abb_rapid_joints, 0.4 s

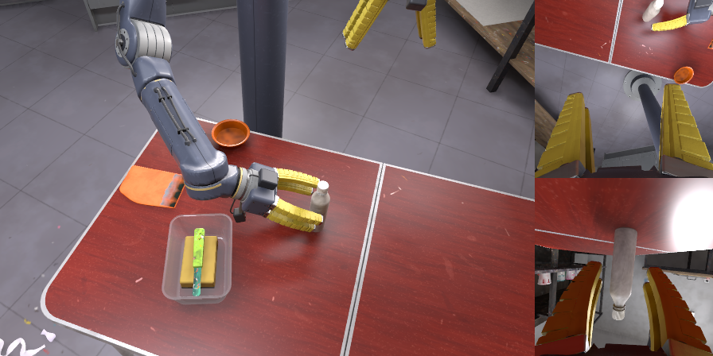R joints 41 5 -47 52 117 -68 115, 641 126 78, -1 91 -42, -100 -1 0, 69. L joints 87 51 -83 125 -128 117 -141, 470 240 353, 0 0 -100, 7 -100 0, 110. Camera 1117 35 778, -61 -1 -79, -2 100 0
T_ROB_R: MoveAbsJ [41.0,4.9,-47.0,52.2,116.8,-68.2,114.6], vmax, fine, tool0;
T_ROB_R: g_MoveTo 69.3;
T_ROB_L: MoveAbsJ [86.6,50.8,-82.8,125.0,-128.1,116.7,-141.1], vmax, fine, tool0;
T_ROB_L: g_MoveTo 110.1;

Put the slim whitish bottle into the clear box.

T_ROB_R: MoveAbsJ [41.4,2.1,-46.9,48.2,115.8,-67.0,112.2], vmax, fine, tool0;
T_ROB_R: g_MoveTo 59.9;
T_ROB_L: MoveAbsJ [86.6,50.8,-82.8,125.0,-128.1,116.6,-141.1], vmax, fine, tool0;
